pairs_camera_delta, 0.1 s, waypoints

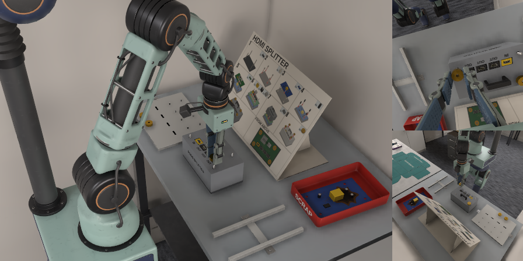R 51 65 1447, 0 76 65, -46 -58 68, 25. Base. Camera 1970, 0 -77 -64

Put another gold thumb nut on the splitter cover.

position x=+1 y=+8 z=+8 rotation rx=-0.2 ry=+0.1 rz=+0.7 grip=-6 | base forward=+0 left=+0 turn_left=+0.0
